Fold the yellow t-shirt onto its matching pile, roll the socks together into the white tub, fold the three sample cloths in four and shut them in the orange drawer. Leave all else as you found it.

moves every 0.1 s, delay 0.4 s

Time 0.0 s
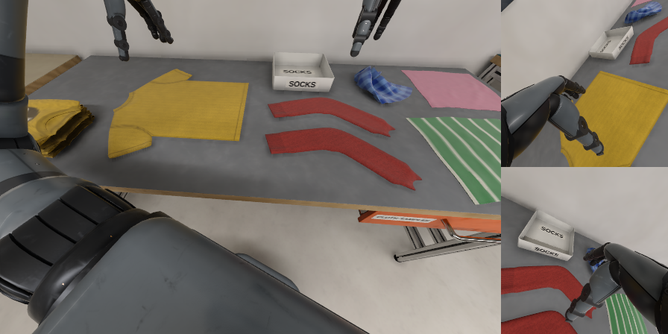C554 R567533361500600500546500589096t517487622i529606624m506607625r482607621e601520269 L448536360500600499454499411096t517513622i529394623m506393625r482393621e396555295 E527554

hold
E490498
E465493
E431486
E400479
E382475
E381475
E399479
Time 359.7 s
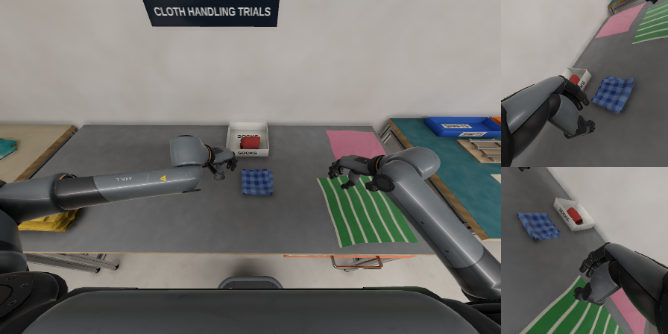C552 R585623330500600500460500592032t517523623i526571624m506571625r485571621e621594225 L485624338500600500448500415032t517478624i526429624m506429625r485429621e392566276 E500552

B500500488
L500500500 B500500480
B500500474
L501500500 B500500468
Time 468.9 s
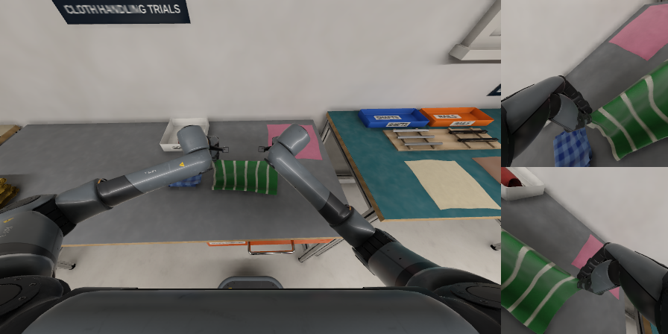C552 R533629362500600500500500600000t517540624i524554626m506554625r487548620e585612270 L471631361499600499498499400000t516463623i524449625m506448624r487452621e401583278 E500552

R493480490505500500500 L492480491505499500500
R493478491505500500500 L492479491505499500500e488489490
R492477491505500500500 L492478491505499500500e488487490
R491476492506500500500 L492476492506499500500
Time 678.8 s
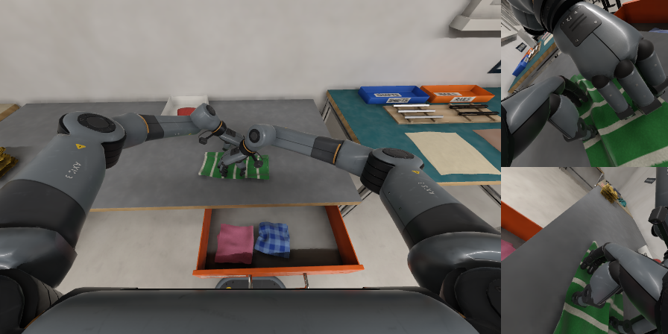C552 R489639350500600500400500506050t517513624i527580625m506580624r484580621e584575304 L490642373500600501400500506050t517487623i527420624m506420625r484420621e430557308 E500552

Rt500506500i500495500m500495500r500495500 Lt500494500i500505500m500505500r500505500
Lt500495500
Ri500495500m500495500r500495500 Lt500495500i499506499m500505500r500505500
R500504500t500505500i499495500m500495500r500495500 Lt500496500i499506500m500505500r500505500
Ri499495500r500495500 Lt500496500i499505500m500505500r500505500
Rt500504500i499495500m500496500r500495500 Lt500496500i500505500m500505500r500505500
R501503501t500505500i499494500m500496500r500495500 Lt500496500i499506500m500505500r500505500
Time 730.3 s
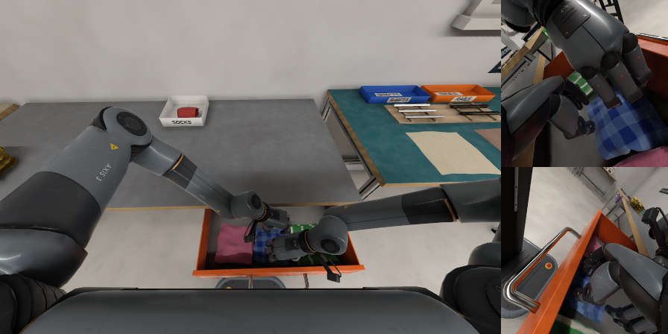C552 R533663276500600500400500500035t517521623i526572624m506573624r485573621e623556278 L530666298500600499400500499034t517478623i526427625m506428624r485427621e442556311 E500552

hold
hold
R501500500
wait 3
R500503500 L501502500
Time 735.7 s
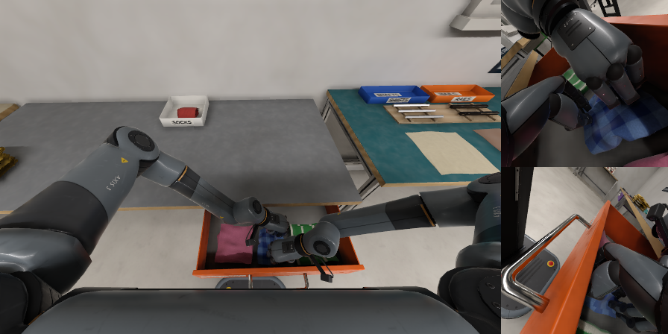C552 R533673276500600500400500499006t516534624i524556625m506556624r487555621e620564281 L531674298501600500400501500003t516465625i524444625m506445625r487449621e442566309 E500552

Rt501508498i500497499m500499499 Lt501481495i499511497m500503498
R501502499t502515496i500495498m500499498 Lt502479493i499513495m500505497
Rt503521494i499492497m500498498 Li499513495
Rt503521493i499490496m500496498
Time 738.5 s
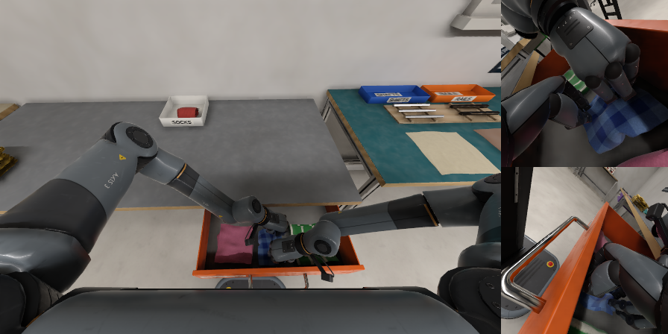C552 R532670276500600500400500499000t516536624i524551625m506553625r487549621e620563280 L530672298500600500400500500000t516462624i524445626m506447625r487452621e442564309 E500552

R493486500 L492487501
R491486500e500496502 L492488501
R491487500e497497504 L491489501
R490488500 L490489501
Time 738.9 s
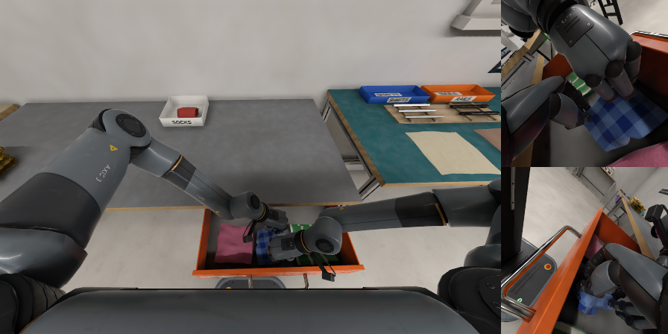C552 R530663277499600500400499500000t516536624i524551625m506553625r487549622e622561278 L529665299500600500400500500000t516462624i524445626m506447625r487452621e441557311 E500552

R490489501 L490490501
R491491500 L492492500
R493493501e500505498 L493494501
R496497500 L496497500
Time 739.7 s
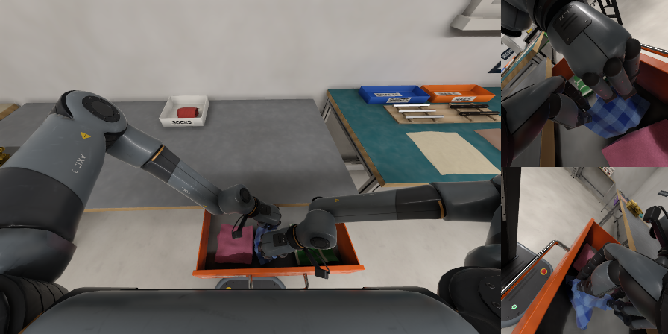C552 R523654277500600500400500500000t516536624i524551625m506553625r487549622e622560278 L521657299500600500400500500000t516462624i524445626m506447625r487452621e434548310 E500552

R500499500 L500499500
R500495500e500496500 L500496500e503494501
R500489500e500489500 L500489500e502487501
R500482500e500482500 L500482500e501481500
R500476499e500477500 L500476500e500477500
R500475499e501477499 L499475500e500475500
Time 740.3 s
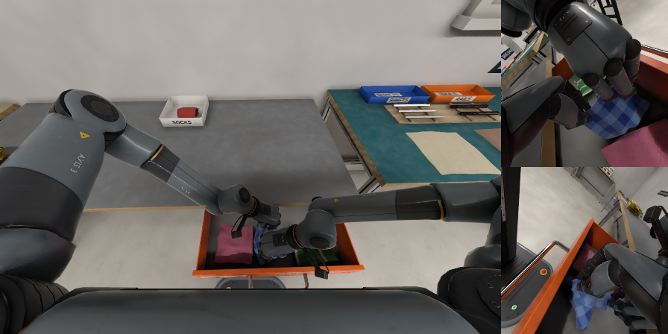C552 R523654277499600500400499500000t516536624i524551625m506553625r487549622e622561278 L521657299500600500400500500000t516462624i524445626m506447625r487452621e434548310 E500552

R500478500e501480499 L499478500e500478500
R500482500e500483500 L500482500e500482500
R500485500e500485500 L500485500e500486500
R500484500e500484500 L500484500e500484500
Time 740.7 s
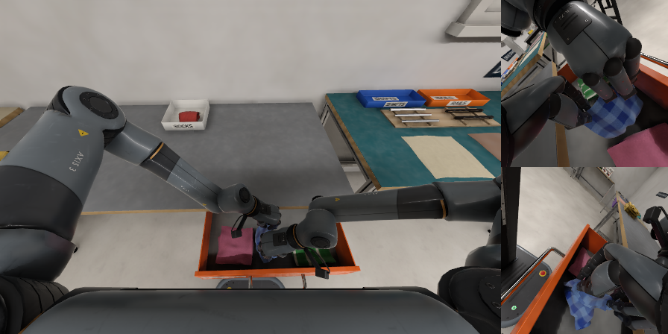C552 R523653277499600500400499500000t516536624i524551625m506553625r487549622e622561278 L521655299500600500400500500000t516462624i524445626m506447625r487452621e434547310 E500552

R500484499e500484500 L500484500e500484500
R500485499e500485500 L500485500e500485500
R500486500e500486500 L500486500e500486500
R500486500e500486500 L500486500e500486500
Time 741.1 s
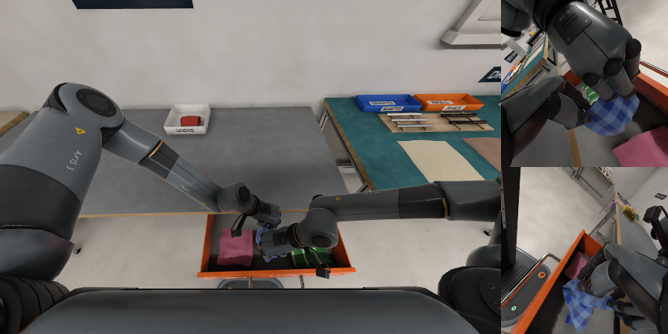C552 R523652277499600500400499500000t516536624i524551625m506553625r487549622e623560278 L521655299499600500400499500000t516462624i524445626m506447625r487452621e434546310 E500552

R500486500e500486500 L500486500e501487501
R500488500e499487500 L500488500e500488500
R500493500e498490501 L500493500e500493500
Le500498500
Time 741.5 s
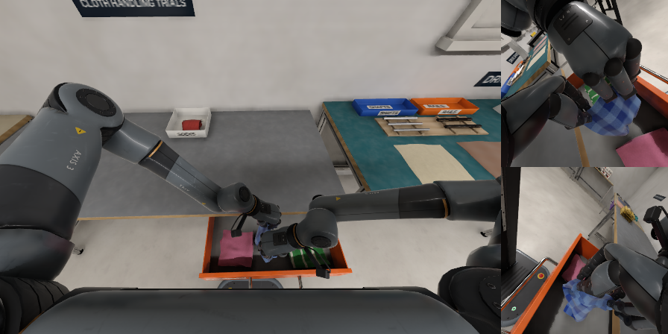C552 R523652277499600500400499500000t516536624i524551625m506553625r487549622e623560278 L521654299499600500400499500000t516462624i524445626m506447625r487452621e434545310 E500552

hold
hold
hold
hold
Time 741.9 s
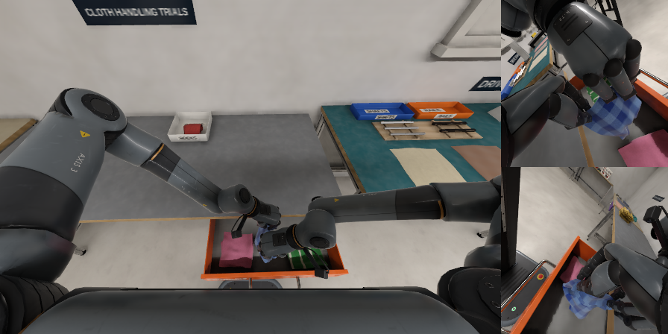C552 R523655277499600500400499500000t516536624i524551625m506553625r487549622e622561278 L521657299499600500400499500000t516462624i524445626m506447625r487452621e434548310 E500552

R502494500 L502495500
R504490500 L504490501
R505487501 L506486502
R507485501 L507485502
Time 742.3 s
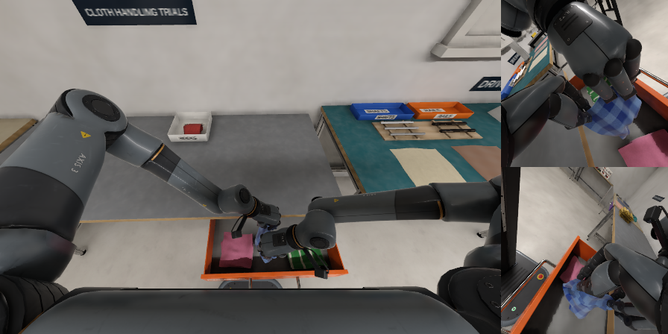C552 R523654277499600500400499500000t516536624i524551625m506553625r487549622e622561278 L521657299499600500400499500000t516462624i524445626m506447625r487452621e434547310 E500552

R507484501 L507484502
R506485502500500499500 L507484501
R505486501 L506486501
R505489501 L505489501
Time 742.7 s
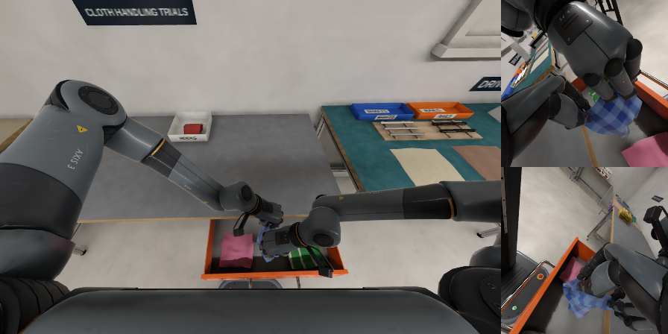C552 R525650277499600500400499500000t516536624i524551625m506553625r487549622e624557277 L523653300499600500400499500000t516462624i524445626m506447625r487452621e436544310 E500552

R503494500 L503494501
R501498500
hold
hold
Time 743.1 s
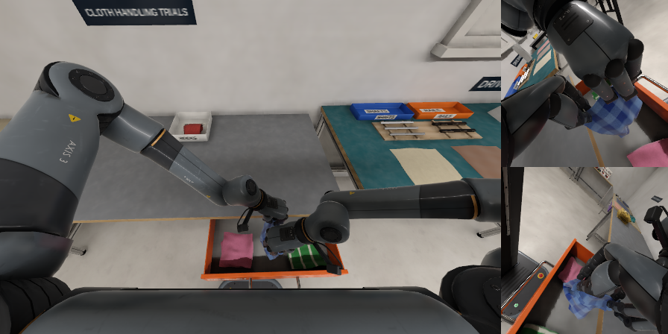C552 R528644278500600500400500500000t516536624i524551625m506553625r487549622e626552273 L526647301499600500400499500000t516462624i524445626m506447625r487452621e438537310 E500552

hold
hold
hold
hold
R497493501 L497492501
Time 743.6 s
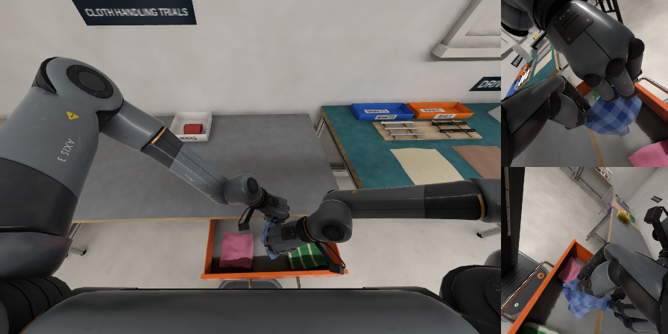C552 R528643278500600500400500500000t516536624i524551625m506553625r487549622e627550272 L527646301499600500400499500000t516462624i524445626m506447625r487452621e439536310 E500552

R494485502 L494485502
R491481503 L491481503
R490480503e496491506 L490480503
R489479505e497490507 L489479505500500499500
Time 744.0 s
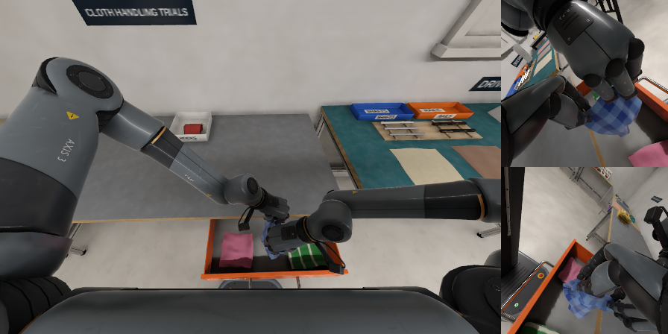C552 R528642278500600500400500500000t516536624i524551625m506553625r487549622e627550272 L526645301499600500400499500000t516462624i524445626m506447625r487452621e439536310 E500552

R487478506e495492509 L487478506
R485478507e494494511 L485478507
R483478508e492494514 L484478508
R482478511 L482478510
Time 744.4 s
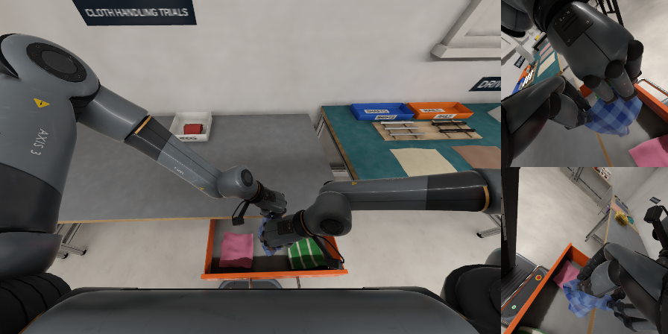C552 R524634280500600500400500500000t516536624i524551625m506553625r487549621e626548273 L523637302500600500400500500000t516462624i524446626m506446625r487452621e435529308 E500552

R480477513 L479478513
R477477515 L477477515
R475479517 L476479517
R475482519 L475482519500500501500
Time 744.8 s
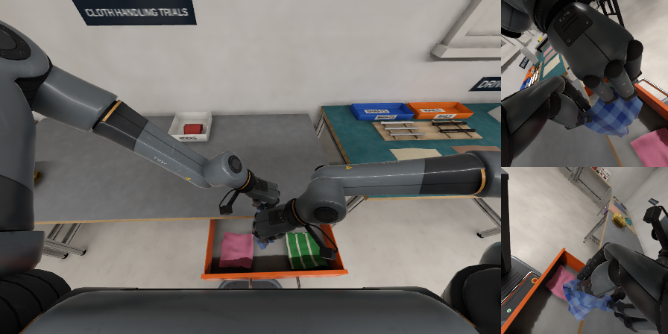C552 R518625283500600500400500500000t516536624i524551625m506553625r487549621e623544278 L516627305501600500400501500000t516462624i524446626m506446625r487452621e428521303 E500552

R475485520 L474485521
R474489522 L475489522
R475493523500501501500 L475492523
R475494524501501502500 L475494525500500501500e489504493
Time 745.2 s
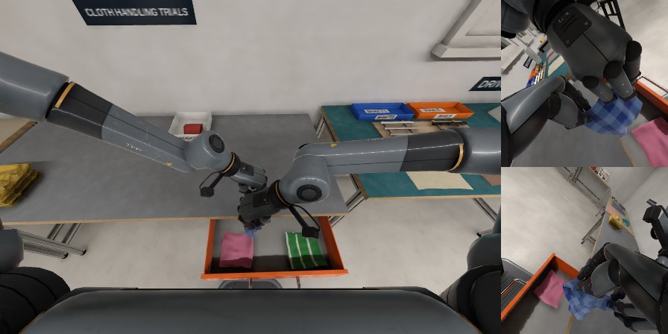C552 R508615290501600500400501500000t516536624i524551625m506553625r487549621e617543287 L506618312501600500400501500000t516462624i524446626m506446625r487452621e419513295 E500552

R475495525501500502500 L475495526500500502500e488507495
R475496526500500503500 L476496527500500503500e489510497
R476496528500500503500 L476496527e490512498
R477497528501500503500 L476497527500500503500e491513499
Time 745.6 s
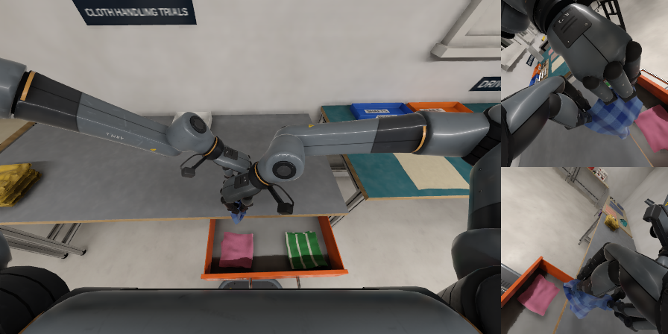C552 R497611299500600500400500500000t516536624i524551625m506553625r487549621e607544296 L495613322500600500400500500000t516462624i524446626m506446625r487452621e412511289 E500552

R477498527501500503500 L476497527500500503500e492514500
R477499525500500503500 L477498526500500503500e494514502
R478500524500500503500 L478499525500500503500e498508503
R480501523501500503500 L479500524500499503500
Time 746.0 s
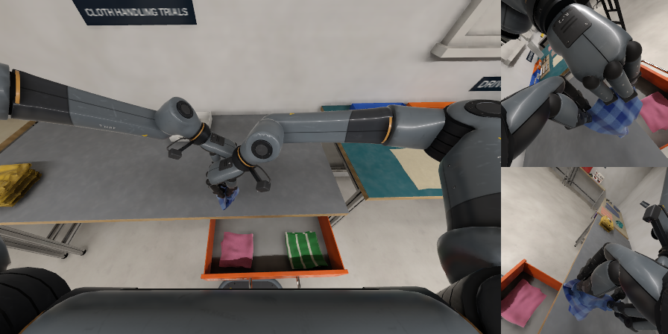C552 R486609311497600499400497500000t516536624i524551625m506553625r487549621e598547302 L484612333497600500400497500000t516462624i524446625m506446625r487452621e407515287 E500552

R481501522501500503500 L481501522
R482501521501501503500 L482501521500500503500
R482502519 L482501519
R484503518500500502500 L484502518501500503500
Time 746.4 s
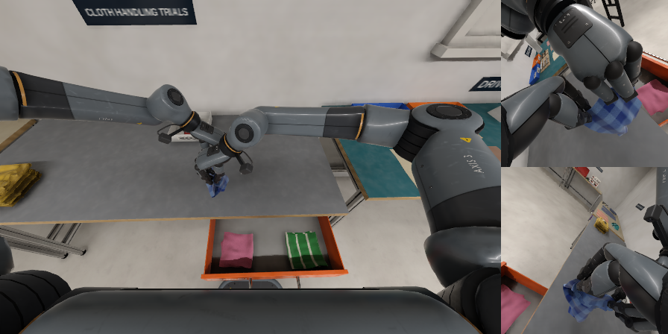C552 R476609322493600499400493500000t516536624i524551625m506553625r487549621e589551307 L474611344493600500400493500000t516462624i524446625m506446625r487452621e405521288 E500552

R485503516501500503500 L485502517501500503500
R487503515501500503500 L487502515
R490502512 L489502513500500502500
R494501507500500501500 L493501507
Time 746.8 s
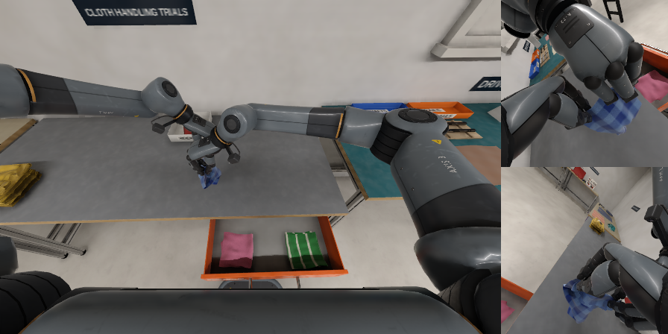C552 R467609331490599500401490500000t516536624i524551625m506553625r487549621e581555309 L466612353490599500401490499000t516462624i524446625m506446625r487452621e406522290 E500552

R498500502 L498500502
hold
hold
hold
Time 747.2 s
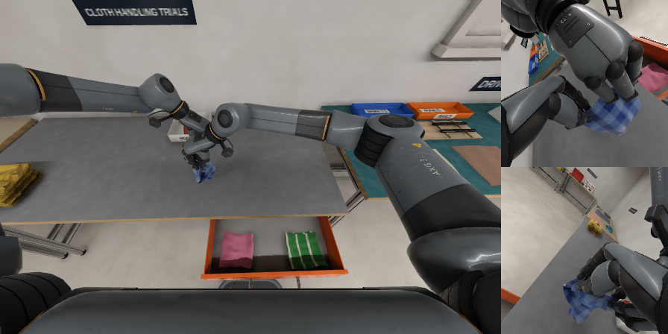C552 R462610337487599500401487500000t516536624i524551625m506553625r487549621e575559310 L461613359486599500401486500000t516462624i524446625m506446625r487452621e408524292 E500552

hold
hold
hold
hold
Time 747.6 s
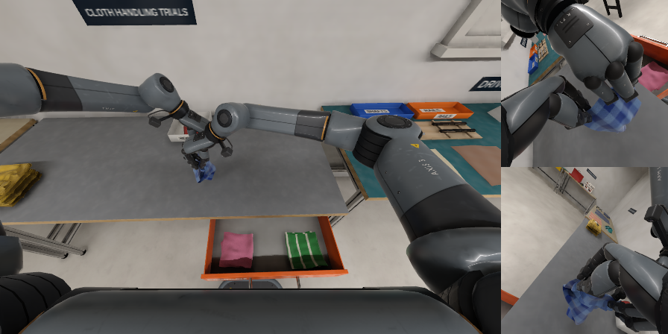C552 R462610337486599500401486500000t516536624i524551625m506553625r487549621e574559310 L460613359486599500401486500000t516462624i524446625m506446625r487452621e408524293 E500552

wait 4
R501507500 L501507500
R502514500500500501500 L502514501
R504518500 L504518501500500501500
R506518501500500501500 L506518502
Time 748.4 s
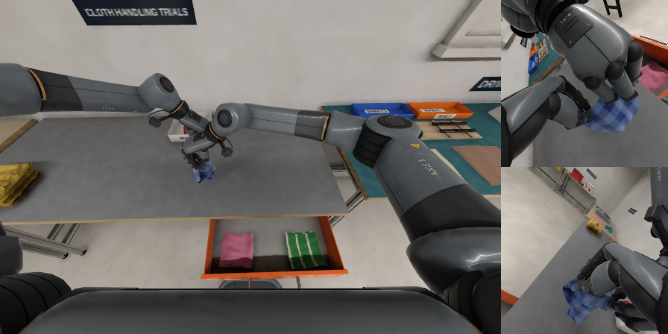C552 R462610337486599500401486500000t516536624i524551625m506553625r487549621e574559310 L460613359486599500401486500000t516462624i524446625m506446625r487452621e408524292 E500552

R509518501500500501500 L509518501500500501500
R512516500500500502500 L511516500500500501500
R517513499 L516513500500500502500
R522512499500500502500 L522512500500500502500
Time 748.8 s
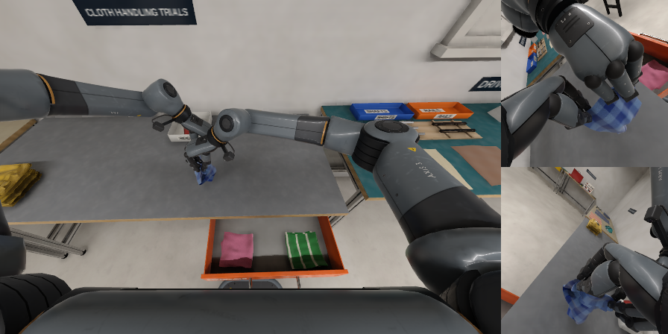C552 R463615337485599500401485500000t516536624i524551625m506553625r487549621e575562310 L461618360486599500401486499000t516462624i524446626m506446625r487452621e409527294 E500552

R525512500500500502500 L526512501500500502500
R527513500500500502500 L527513500500500502500
R526515500500500502500 L526514500501500502500
R525516499 L525515500
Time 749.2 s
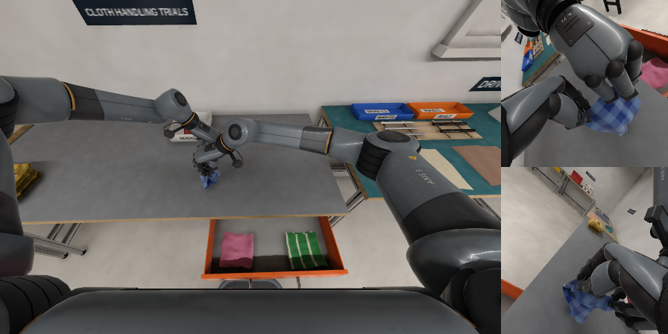C552 R468622337483599500401483500000t516536624i524551625m506553625r487549621e580567307 L466625360484599500401484500000t516462624i524446625m506446625r487452621e413530298 E500552

R525516500 L525516500500500501500
R526517500500500501500 L526516500
R526518499 L526517500
R526519499 L526518500
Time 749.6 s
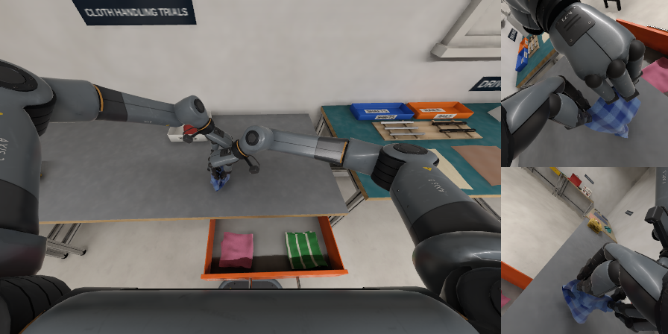C552 R478628337480598500402480500000t516536624i524551625m506553625r487549621e589572303 L477631360480598500402480500000t516462624i524446625m506446625r487452621e420532303 E500552

R526518500 L526518500
R526519500 L525518500
R525519499500500499500 L525518500
R525519500 L525519500501500499500
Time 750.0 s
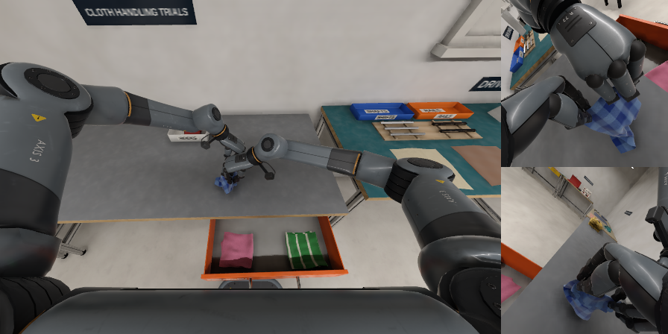C552 R490635337479598500402479500000t516536624i524551625m506553625r487549621e597577297 L488638360479598499402479500000t516462624i524446626m506446625r487452621e429537307 E500552

R524518500500500499500 L524519500
R523518499 L523518500500500499500
R522518499500500498500 L522517500500500498500
R522518499500500497500 L521517500500500497500
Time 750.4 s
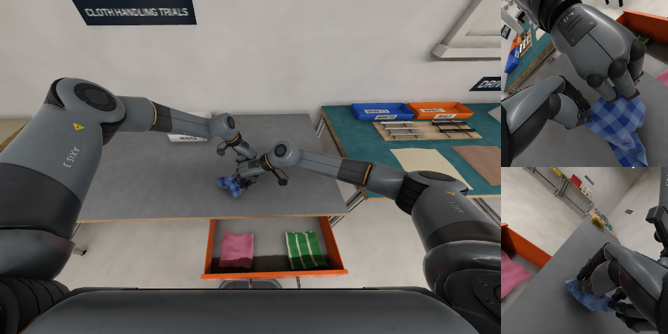C552 R501644338479598500402479500000t516536624i524551625m506553625r487549621e602580291 L499646360479598500402479500000t516462624i524446626m506446625r487452621e437544311 E500552

R521517500500500496500 L520517500501500497500
R520516500499501496500 L519516500501500496500
R518515499500500495500 L518514500500500495500
R517513499500500495500 L517513500500500494500
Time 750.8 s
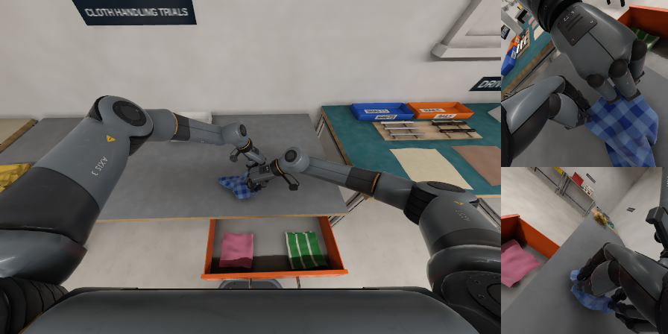C552 R511651338481598500402481500000t516536624i524551625m506553625r487549621e606583286 L510654360481598500402481500000t516462624i524446625m506446625r487452621e445552312 E500552

R515511500500500494500 L515511501501500494500
R514510500500500493500 L513510501501500494500
R512508499500500493500 L512508500500500493500
R511506499500500493500 L509507500500500493500
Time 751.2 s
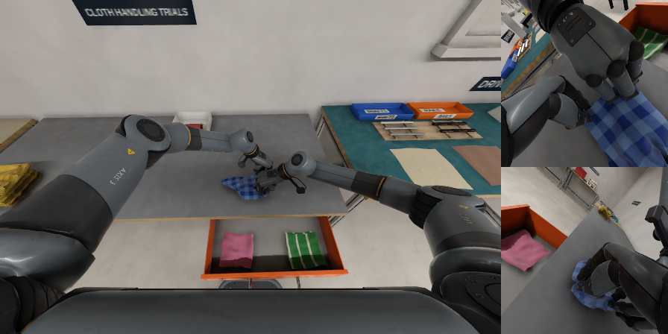C552 R520659338487599500401487500000t516536624i524551625m506553625r487549621e608583284 L518661360487599500401487500000t516462624i524446626m506446625r487452621e451562311 E500552

R506503500 L505504500
hold
hold
L500500500
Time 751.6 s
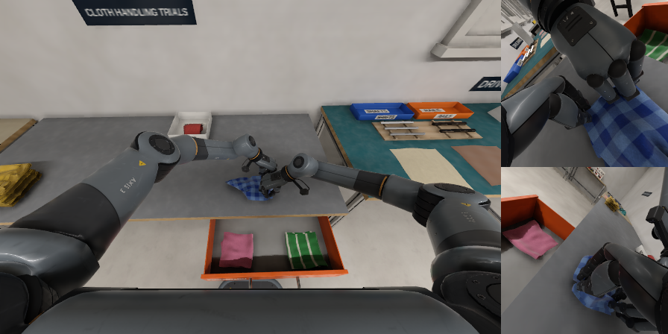C552 R526663338496600500400496500000t516536624i524551625m506553625r487549622e608581285 L525666360496600500400496500000t516462624i524445626m506446625r487452621e453570308 E500552

R499498499 L500498501
R498492499 L499492500
R497484499 L497484500
R496478499 L495477500
R494474499500501499500 L494473500500500499500
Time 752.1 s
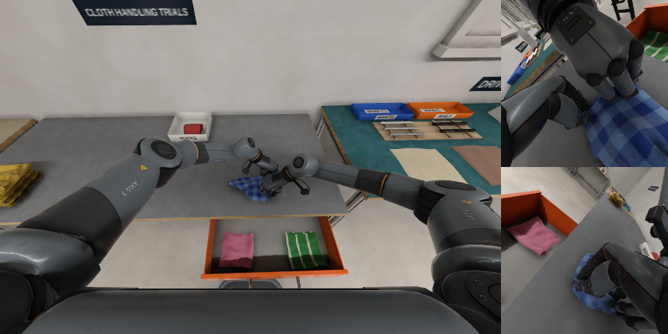C552 R528664338500600500400500500000t516536624i524551625m506553625r487549622e608580286 L527667360500600500400500500000t516462624i524445626m506446625r487452621e453573308 E500552

R493471499 L493470500e485472505
R493468500499500499500 L492467500
R491466500499500499500 L491465500500500499500
R490466500500500498500 L491465500500500497500
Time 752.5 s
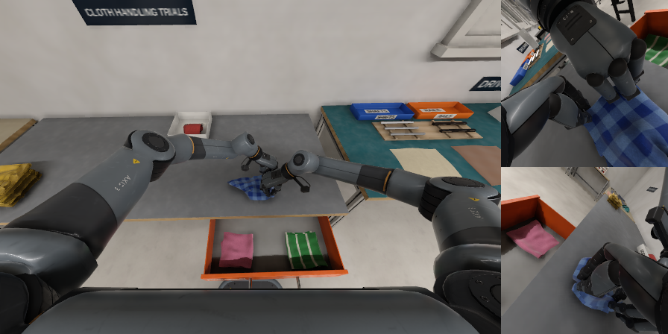C552 R527658337500600500400500500000t516536624i524551625m506553625r487549622e610577286 L526661360500600500400500500000t516462624i524445626m506446625r487452621e450567309 E500552

R490466500500500497500 L490465500500500497500
R491465500500500496500 L490464499499500497500
R492465500500500496500 L492464499499501496500
R494467500500500496500 L494466500500501496500
